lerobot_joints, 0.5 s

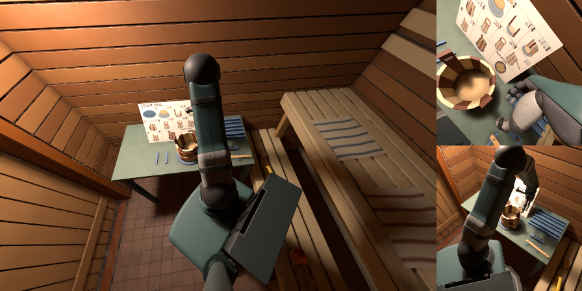R joints 45 40 103 34 -4, 405 -327 1033, -41 35 -84, 64 -55 -54, 41, tips 15 19 124, 24 75 125, 6 75 125. Torso joints 807. Base. Head -55 56. Camera -19 114 1746, 32 -46 -83, -82 -57 0
{"j1.pos": 45.0, "j2.pos": 39.6, "j3.pos": 102.5, "j4.pos": 33.6, "j5.pos": -4.3, "grip.pos": 43, "thumb_x.pos": 15.0, "thumb_y.pos": 19.1, "thumb_z.pos": 124.2, "index_x.pos": 23.6, "index_y.pos": 74.9, "index_z.pos": 125.1, "middle_x.pos": 6.3, "middle_y.pos": 74.9, "middle_z.pos": 125.0, "t1.pos": 806.6, "forward.pos": 0.0, "left.pos": 0.0, "turn_left.pos": 0.0, "pan.pos": -55.3, "tilt.pos": 56.2}

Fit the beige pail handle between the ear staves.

{"j1.pos": 60.0, "j2.pos": 28.2, "j3.pos": 126.9, "j4.pos": 3.6, "j5.pos": -15.5, "grip.pos": 43, "thumb_x.pos": 15.2, "thumb_y.pos": 18.5, "thumb_z.pos": 124.2, "index_x.pos": 23.6, "index_y.pos": 75.2, "index_z.pos": 125.1, "middle_x.pos": 6.3, "middle_y.pos": 75.2, "middle_z.pos": 125.0, "t1.pos": 806.6, "forward.pos": 0.0, "left.pos": 0.0, "turn_left.pos": 0.0, "pan.pos": -55.3, "tilt.pos": 56.2}
